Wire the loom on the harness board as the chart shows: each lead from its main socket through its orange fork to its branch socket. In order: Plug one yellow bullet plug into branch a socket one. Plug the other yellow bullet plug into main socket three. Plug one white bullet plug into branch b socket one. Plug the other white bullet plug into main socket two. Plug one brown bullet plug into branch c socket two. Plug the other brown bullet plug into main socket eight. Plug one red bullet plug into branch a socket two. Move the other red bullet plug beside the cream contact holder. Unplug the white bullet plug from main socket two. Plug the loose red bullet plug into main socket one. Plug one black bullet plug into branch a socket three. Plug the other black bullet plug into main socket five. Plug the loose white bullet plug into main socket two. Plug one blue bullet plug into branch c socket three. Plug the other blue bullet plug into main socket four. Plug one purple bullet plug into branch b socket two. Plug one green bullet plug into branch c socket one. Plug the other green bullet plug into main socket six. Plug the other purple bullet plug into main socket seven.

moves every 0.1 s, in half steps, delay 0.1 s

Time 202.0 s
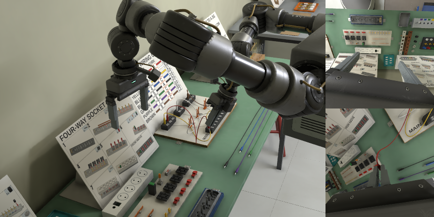C529 R530708579458590492569538562008e580625639 L469646494500600500439500421110e504573444

R506520492474524482500
R505522488472524483500
R502524487472524483500
R502524487472524483500
R504528486474524482500e510530507
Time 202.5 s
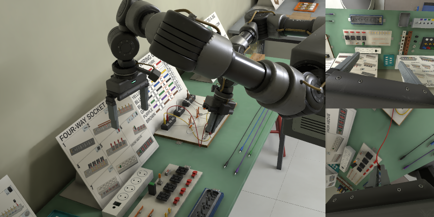C529 R531713576469593478586537536008e583634642 L469646494500600500439500421110e504573444

R504530484474526482500e512538507
R503530482474526482500e511542503
R503530482472524483500
R502528485472524483500
R502530485472524483500
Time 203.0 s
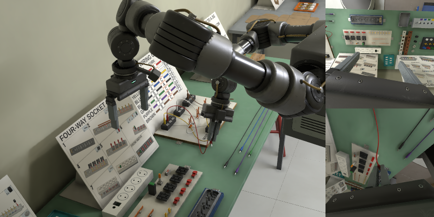C529 R532721572477590462596527507007e587645643 L469646494500600500439500421110e504573444

R501530483474526482500
R501530483474526482500
R501528483472524483500
R500530485475522484500
R501532487477522486500
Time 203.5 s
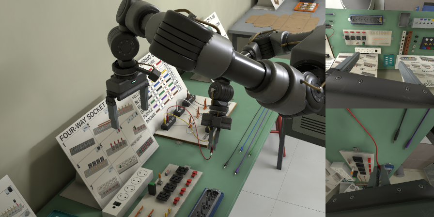C529 R532729568481582446598511481007e591657643 L469646494500600500439500421110e504573444

R502536493480518489500
R504540499485514492500
R504544507490510495500
R506546513495506495500
R506544515
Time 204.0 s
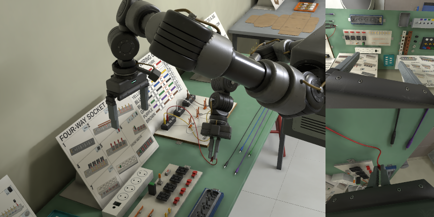C529 R533740568480577439595500469007e596667642 L469646494500600500439500421110e504573444

R503538512
R502532508
R502524506
R501516504
R501508502
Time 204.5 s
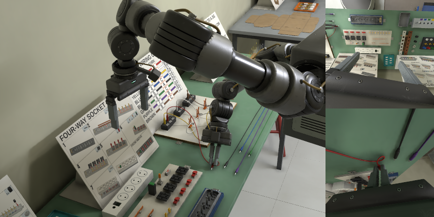C529 R533747570480577439595500469007e597670640 L469646494500600500439500421110e504573444

hold
hold
hold
R500500500500500500510
R500500500500500500508
hold
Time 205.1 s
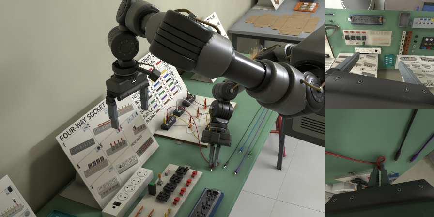C529 R533747570481577439595500469018e597670640 L469646494500600500439500421110e504573444

hold
hold
hold
hold
hold
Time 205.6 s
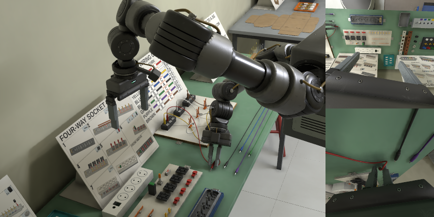C529 R533747570481577439595500469015e597670640 L469646494500600500439500421110e504573444

hold
hold
hold
hold
hold
